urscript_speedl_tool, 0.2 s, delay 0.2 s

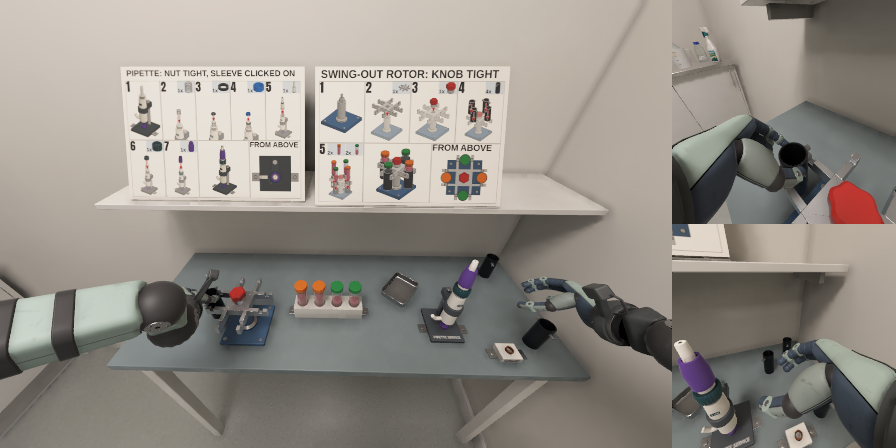R 399 392 296, -53 69 50, 69 1 72, 47, tips 12 10 104, 20 69 105, 5 69 106, -8 34 56. L -323 474 359, 20 75 63, 95 0 -31, 20, tips 12 -17 104, 12 -61 105, 5 -38 53, -8 -36 47. Base. Head -12 35. Camera 611, 0 58 82, 100 0 0

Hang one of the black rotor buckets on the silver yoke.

speedl(in_tool([-0.002, 0.002, 0.000, 0.00, 0.00, 0.00]), a=5) # right
rq_move(105) # right
set_thumb([0.000, 0.000, 0.000]) # right
set_index([0.000, 0.000, 0.000]) # right
set_middle([0.000, 0.000, 0.000]) # right
set_ring([0.000, 0.000, 0.000]) # right
speedl(in_tool([-0.024, 0.010, 0.025, 0.00, 0.00, 0.00]), a=5) # left
rq_move(240) # left
set_thumb([0.000, 0.000, 0.000]) # left
set_index([0.000, 0.000, 0.000]) # left
set_middle([0.000, 0.000, 0.000]) # left
set_ring([0.000, 0.000, 0.000]) # left
set_base([0.000, 0.000, 0.00])
set_head([0.00, 0.00])
